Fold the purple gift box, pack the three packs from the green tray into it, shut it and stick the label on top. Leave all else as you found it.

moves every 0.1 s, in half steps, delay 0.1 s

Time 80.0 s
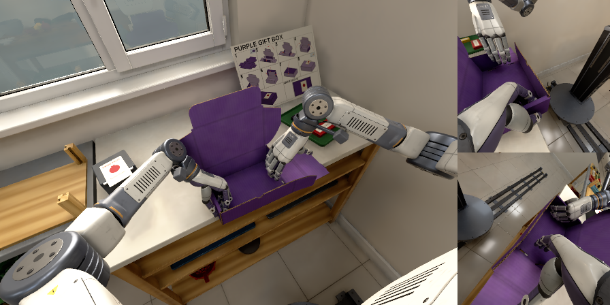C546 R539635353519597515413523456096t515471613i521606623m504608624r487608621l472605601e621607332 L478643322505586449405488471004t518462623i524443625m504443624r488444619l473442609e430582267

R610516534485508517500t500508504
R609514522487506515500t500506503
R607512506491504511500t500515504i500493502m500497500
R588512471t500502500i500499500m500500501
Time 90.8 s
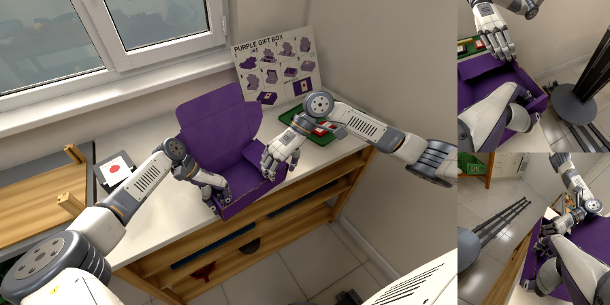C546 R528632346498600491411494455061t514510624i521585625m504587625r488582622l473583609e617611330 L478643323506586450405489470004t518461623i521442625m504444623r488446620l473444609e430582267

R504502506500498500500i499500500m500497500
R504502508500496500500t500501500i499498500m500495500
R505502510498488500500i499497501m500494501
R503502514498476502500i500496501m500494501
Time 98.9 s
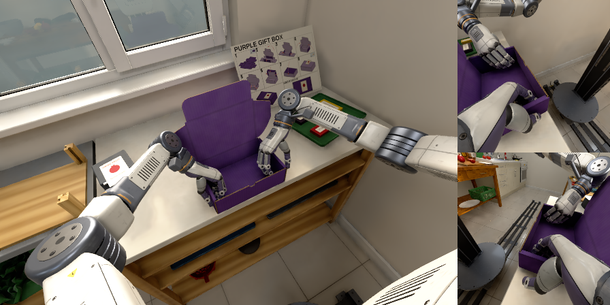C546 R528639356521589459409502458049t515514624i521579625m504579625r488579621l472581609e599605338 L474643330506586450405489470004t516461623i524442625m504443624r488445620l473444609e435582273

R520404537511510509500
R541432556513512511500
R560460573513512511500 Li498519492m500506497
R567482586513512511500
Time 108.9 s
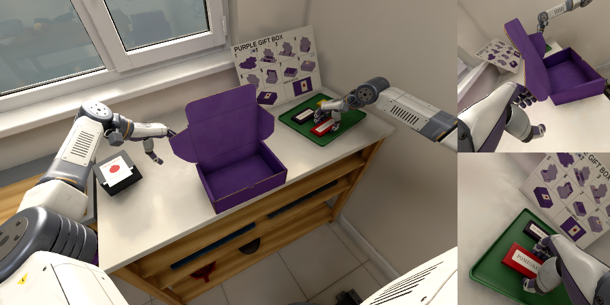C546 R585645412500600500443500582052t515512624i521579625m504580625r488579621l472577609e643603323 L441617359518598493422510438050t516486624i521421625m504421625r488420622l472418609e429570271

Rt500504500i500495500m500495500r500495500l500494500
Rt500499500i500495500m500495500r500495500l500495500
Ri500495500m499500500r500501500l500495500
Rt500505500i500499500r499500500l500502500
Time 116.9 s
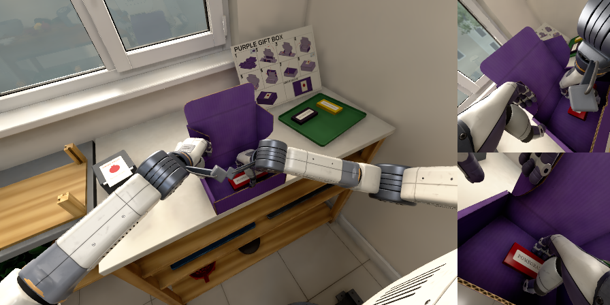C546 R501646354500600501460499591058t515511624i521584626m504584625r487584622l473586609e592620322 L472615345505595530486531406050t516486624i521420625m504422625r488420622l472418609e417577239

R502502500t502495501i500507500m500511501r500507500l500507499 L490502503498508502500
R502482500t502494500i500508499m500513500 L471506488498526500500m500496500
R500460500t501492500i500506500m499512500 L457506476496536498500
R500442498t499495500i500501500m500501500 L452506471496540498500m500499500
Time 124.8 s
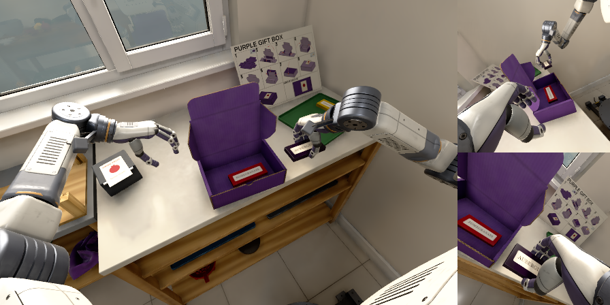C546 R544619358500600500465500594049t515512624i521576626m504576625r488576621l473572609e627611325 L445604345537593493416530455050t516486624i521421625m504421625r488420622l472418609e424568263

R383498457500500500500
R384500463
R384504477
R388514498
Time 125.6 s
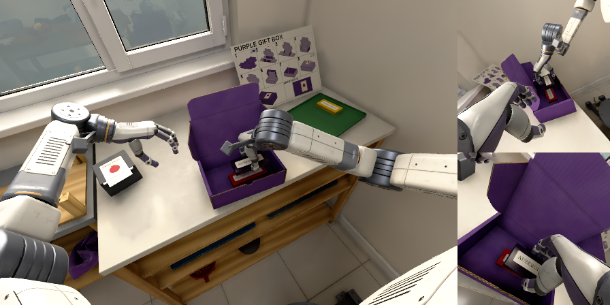C546 R504625354501600500466501594049t515512624i521576626m504576625r488576621l473572609e587614329 L444605345537593493416530455050t516486624i521421625m504421625r488420622l472418609e424568263

R498582508i501492499r499499500 L502500500
R502548502
R502522500
R502510500t500510499i500495499m500497499r500499500
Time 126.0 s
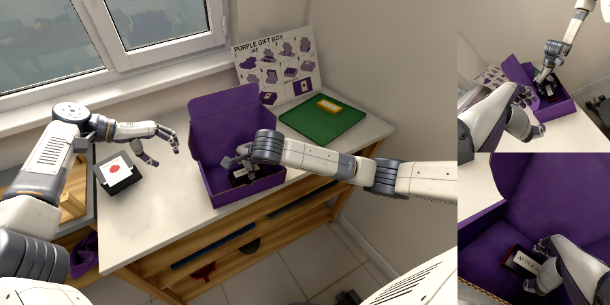C546 R501641356500600500466500594049t515512624i522576626m504576625r487577622l473572609e589618325 L445605345537593493416530455050t516486624i521421625m504421625r488420622l472418609e424568263

Rt500502500i499499500m500499500
Rt500498500i499502500m500502500r500501500l500502500
R500500500t500497500i500504500m500504500r500504500l500504500
Rt500495500i500509500m500508500r500508500l500510500
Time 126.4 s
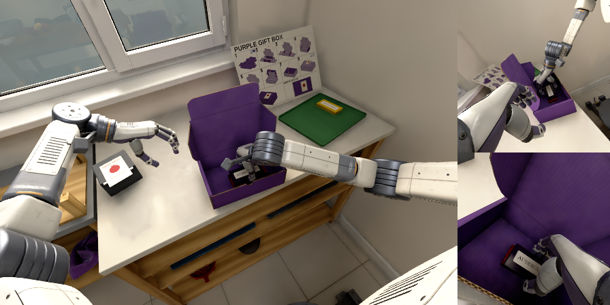C546 R501641357500600500466500594053t515509624i521578626m504578625r487577622l473573609e589618324 L445605345537593493416530455050t516486624i521421625m504421625r488420622l472418609e424568263

Rt500495500i500508500m500507500r501508500l501512500
Rt500499500i500505500
Rt500502500
R500488500t500499500i500504500m500504500r500505500l499507499
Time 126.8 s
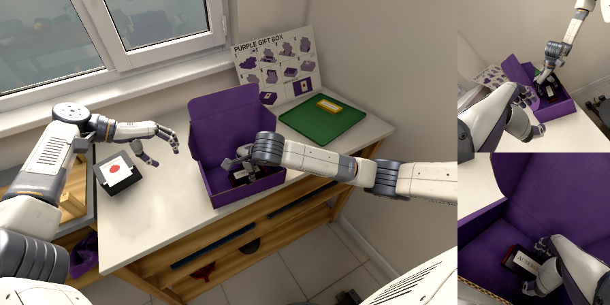C546 R501641357500600500466500594065t515506624i521586626m504585625r488586622l473586609e589618324 L444605345537593493416530455050t516486624i521421625m504421625r488420622l472418609e424568263

R502448496m500504500r500504500l499506499
R508410492e485474525
R521398479e490472527
R542412470
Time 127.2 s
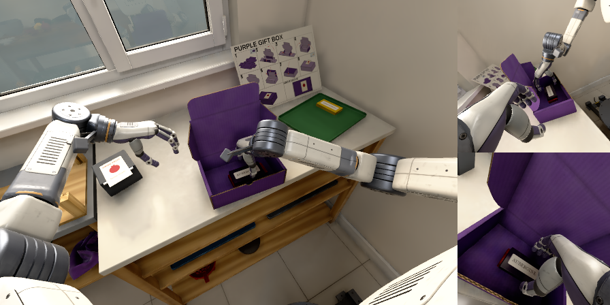C546 R502630355500600500466500594069t515505624i521589626m504589625r488590622l472592608e588616327 L444605345537593493416530455050t516486624i521421625m504421625r488420622l472418609e424568263

R570440466
R593468475
R606490498
R609498520
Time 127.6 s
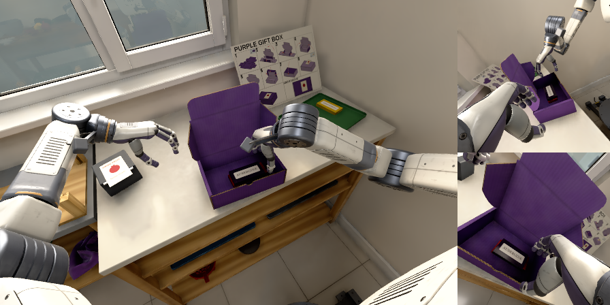C546 R514619350499600500465500594070t515505624i521590626m504589625r488590622l472592608e594614329 L444605345537593493416530455050t516486624i521421625m504421625r488420622l472418609e424568263

R610502534e614492497
R606504540
R603504546
R595504555500506500500
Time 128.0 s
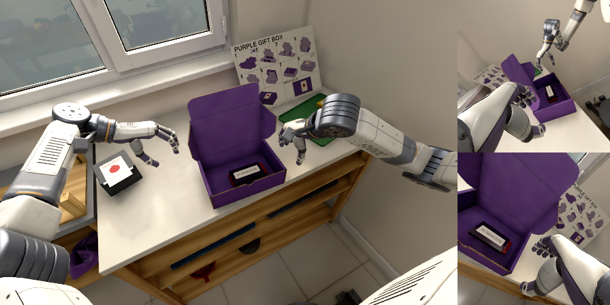C546 R535619355500600500466500594070t515505624i521590626m504589625r488590622l472592608e615614328 L445605345537593493416530455050t516486624i521421625m504421625r488420622l472418609e424568263

R586506569500520500500
R575510584500534502500
R565512592502542504500
R560512597502542504500
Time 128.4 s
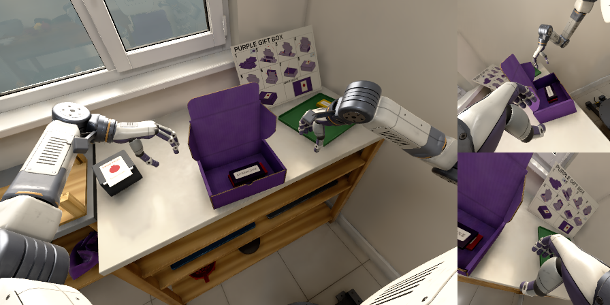C546 R554621370498600500480500598070t515505624i521590626m504589625r488590622l472592608e631610325 L445604345537593493416530455050t516486624i521421625m504421625r488420622l472418609e424568263

R558512597502542502500
R558512597502542502500e499488512
R558512595502542502500e495488514
R560510597502544504500e489488517
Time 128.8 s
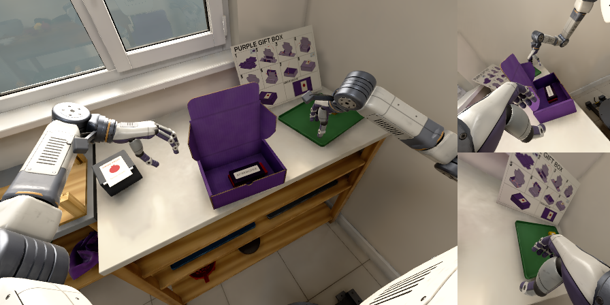C546 R566623389497600501509499600070t515505624i521590626m504589625r488590622l472592608e632609325 L445605345537593493416530455050t516486624i521421625m504421625r488420622l472418609e424568263

R558512597502544504500
R558512597502542504500
R556512595502542502500
R556510595502542502500
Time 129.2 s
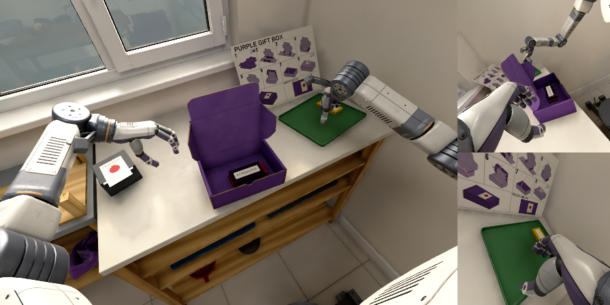C546 R578625408494600503537499593070t515505624i521590626m504589625r488590622l472592608e629607329 L444605345537593493416530455050t516486624i521421625m504421625r488420622l472418609e424568263

R556512597502542502500
R558512597502542504500
R558512597502544504500
R556510595502542502500
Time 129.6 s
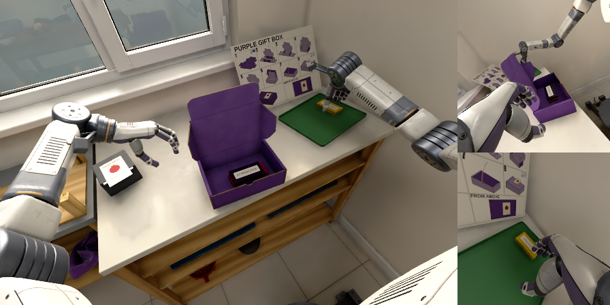C546 R590628427493600505562500578070t515505624i521590626m504589625r488590622l472592608e621603335 L444605345537593493416530455050t516486624i521421625m504421625r488420622l472418609e424568263

R551510591502540502500
R547510583504536502500
R531506554504524500500
hold
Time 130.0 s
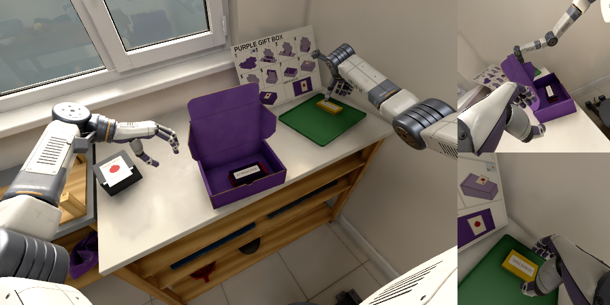C546 R599630443493599507579501561070t515505624i521590626m504589625r488590622l472592608e609592345 L444605345536593493416530455050t516486624i521421625m504421625r488420622l472418609e424568263

R500498504
R500498500500500500500
hold
hold
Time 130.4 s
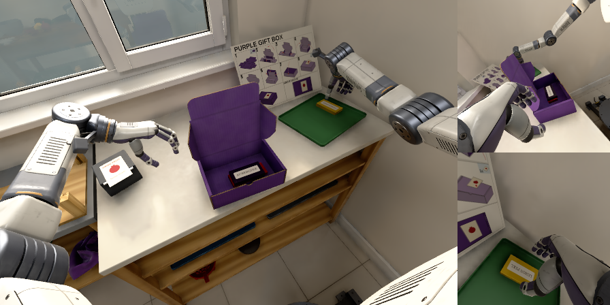C546 R601630446494599508582500558070t515505624i521590626m504589625r488590622l472592608e607589347 L445604345537593493416530455050t516486624i521421625m504421625r488420622l472418609e424568263

R496526502500498500500
R496550502500496500500
R496566502500494500500
R498562502t500506500i500496500m500495500r500495500l500494501
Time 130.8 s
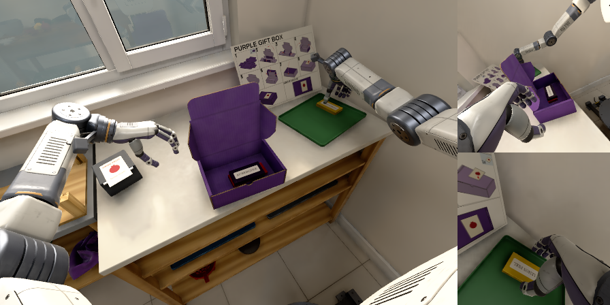C546 R601636446493599508581501559070t515505624i521590626m504589625r488590622l472592608e606590346 L444605345537593493416530455050t516486624i521421625m504421625r488420622l472418609e424568263

R498548502l500492501
R500530500t500506500m500495500r500495500
R498514500t500505500i500496500m500495500r500495500l500495500
Rt500504500i500496500m500495500r500495500l500495500
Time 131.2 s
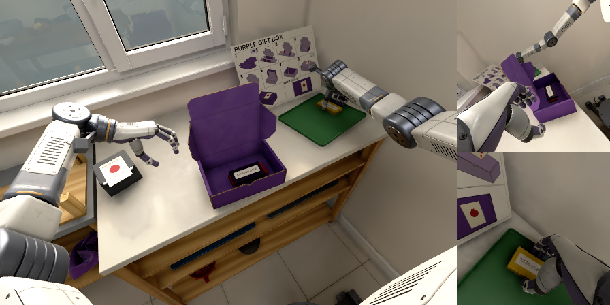C546 R600645446493599508580500560059t515510624i521586626m504584625r488584622l472584609e603592346 L444605345537593493416530455050t516486624i521421625m504421625r488420622l472418609e424568263

Rt500504500i500496500m500495500r500495500l500495500
Rt500504500i500495500m500495500r500495500l500495500
Rt500504500i500495500m500495500r500495500l500495500
Rt499499500i500495500m501500500r500495500l500495500
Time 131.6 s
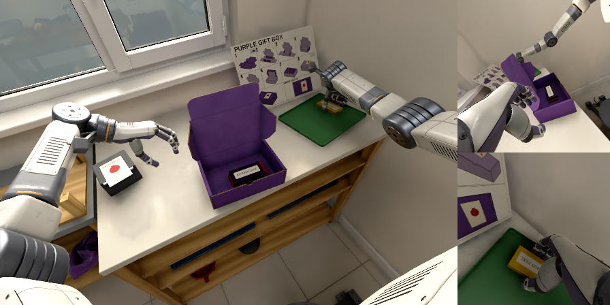C546 R600645446493599508580500560050t516514624i521580626m504579625r488578622l472577609e603592346 L444605345537593493416530455050t516486624i521421625m504421625r488420622l472418609e424568263

Ri500495500m500501500r500495500l500495500
Rt500506500i500498500m500499500r500499500l501500500
Rt501513498i500497499m500497499l500502500
Rt501518498i500496499m500495499r500499500l500502500
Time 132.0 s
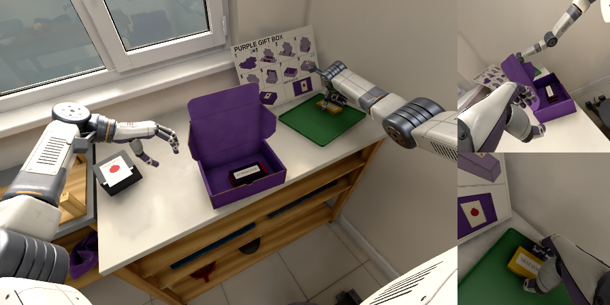C546 R600645446493599508580500560050t515513625i521577626m504578625r488576622l473573609e603592346 L444605345537593493416530455050t516486624i521421625m504421625r488420622l472418609e424568263

Ri500494499
Ri500491499m500495499r500497499l500499500
hold
R500492500
R500478500r500498500
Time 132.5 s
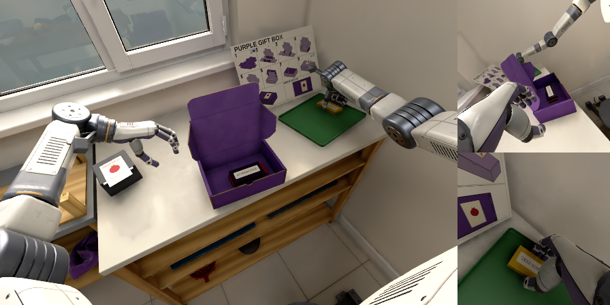C546 R600645446493599508580500560047t516516624i521578625m504577625r487576621l472574609e603592346 L444605345537593493416530455050t516486624i521421625m504421625r488420622l472418609e424568263

R500452498
R500422498e522486505
R493410484500494500500e536498496
R480420459500484500500e553520483
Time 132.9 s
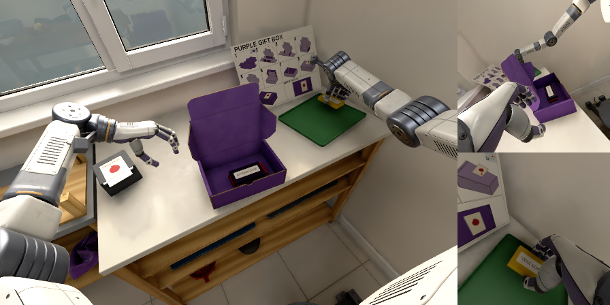C546 R600634446493599508580500560047t516516624i521578625m504577625r487576622l472574609e606591346 L444605345537593493416530455050t516486624i521421625m504421625r488420622l472418609e424568263

R466448430500474500500e562544466
R457472414500466500500e566550456
R453486409500462500500
R453494407498460500500
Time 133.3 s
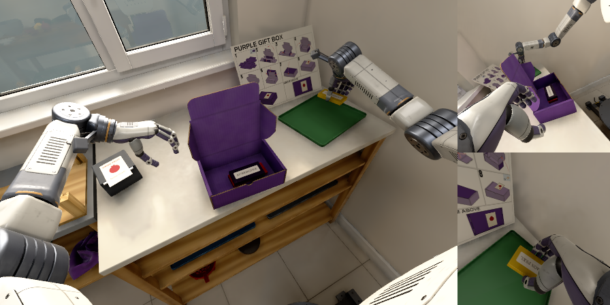C546 R593624432492599508568499574047t516516624i521578625m504577625r487576622l472574609e617597340 L445604345537593493416530455050t516486624i521421625m504421625r488420622l472418609e424568263

R453494407498458500500
R453494407498458500500t499515498
R453494407498458500500
R453494407498460502500
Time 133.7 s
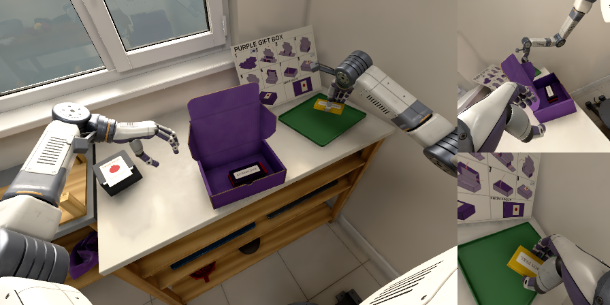C546 R583623414491599505545499589047t516516624i521578625m504577625r487576622l472574609e627604331 L444605345537593493416530455050t516486624i521421625m504421625r488420622l472418609e424568263

R451494407498458502500e540510470
R451494407498458500500
R453494407498458500500
R453494407498460500500
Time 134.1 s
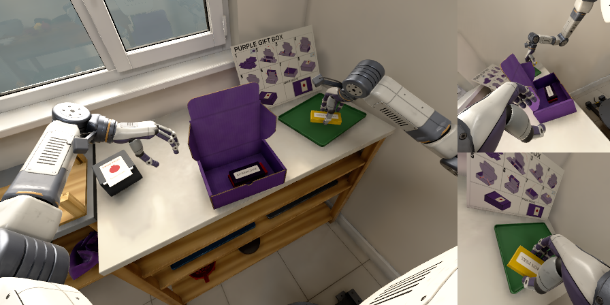C546 R574621396490599502518500598047t515516624i521578625m504577625r487576622l472574609e635607325 L445605345537593493416530455050t516486624i521421625m504421625r488420622l472418609e424568263

R453494409500460502500
R451494409500460500500
R451494409498460500500
R449492411498460500500
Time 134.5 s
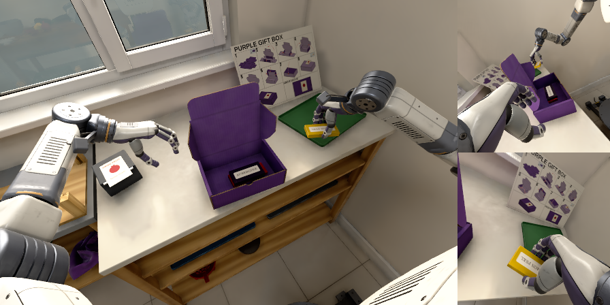C546 R564620377490599500491499600047t515516624i521578625m504577625r487576622l472574609e639609321 L445605345537593493416530455050t516486624i521421625m504421625r488420622l472418609e424568263

R443492415498462502500
R432494424498470502500
R420496436500480500500
R409498449500490500500
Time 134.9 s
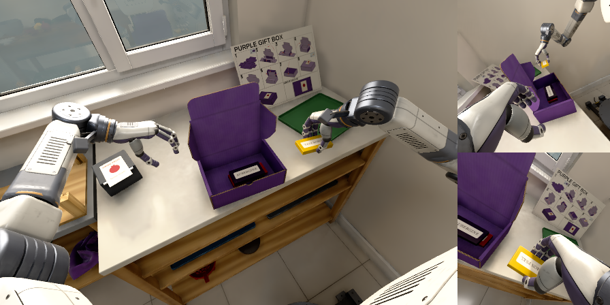C546 R552619361490599497468500595047t515516624i521578625m504577625r487576622l472574609e637611320 L445604345537593493416530455050t516486624i521421625m504421625r488420622l472418609e424568263

R404498459
R402498464
R400498466
R400498466e399508516
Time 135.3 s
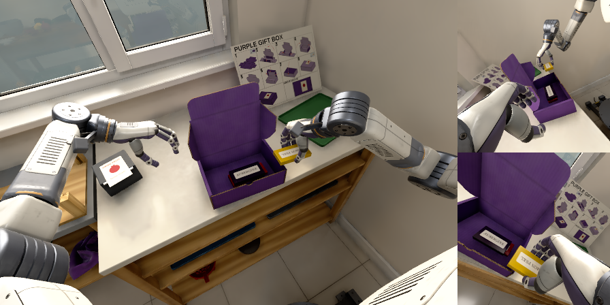C546 R533618353490599496466500594047t515516624i521578625m504577625r487576622l472574609e618616324 L444605345537593493416530455050t516486624i521421625m504421625r488420622l472418609e424568263

R400502472e403502512
R399506486e406498507
R404516508e418496505
R416528533e440492503
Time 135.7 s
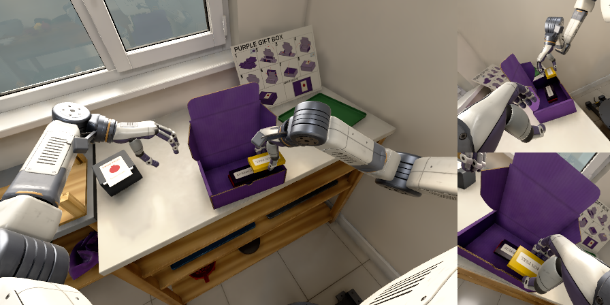C546 R515619349490599496466500594047t515516624i521578625m504577625r487576622l472574609e598617327 L445605345537593493416530455050t516486624i521421625m504421625r488420622l472418609e424568263

R438550542
R464576534
R485582519
R496562508
